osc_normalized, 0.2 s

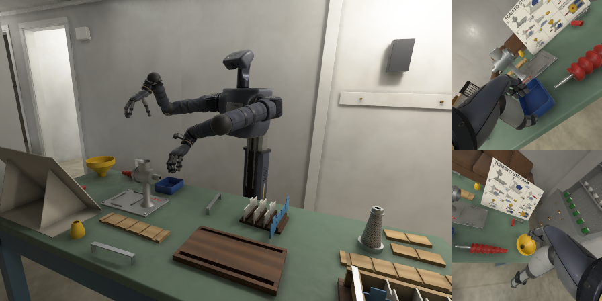R 536 -305 343, 0 0 -100, 100 0 0, 96, tips 15 -12 123, 21 106 124, 4 106 125, -13 107 122, -28 104 102. L 475 -53 86, 19 9 -98, -93 -32 -21, 51, tips 15 -14 124, 21 -80 125, 4 -80 125, -12 -81 122, -28 -82 109. Base. Camera 1055 938 487, -66 -70 -25, -73 68 3

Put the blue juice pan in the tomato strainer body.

[0.000, 0.000, 0.000, 0.000, 0.000, 0.000, -1.00, 0.000, 0.000, 0.000, 0.000, 0.000, 0.000, 0.000, 0.000, 0.000, 0.000, 0.000, 0.000, 0.000, 0.000, 0.000, 0.005, -0.004, -0.062, 0.000, 0.000, 0.000, 0.06, -0.001, -0.033, 0.000, 0.000, 0.032, 0.002, 0.000, 0.030, 0.002, 0.000, 0.030, 0.000, 0.000, 0.025, 0.000, 0.000, 0.000, 0.000]
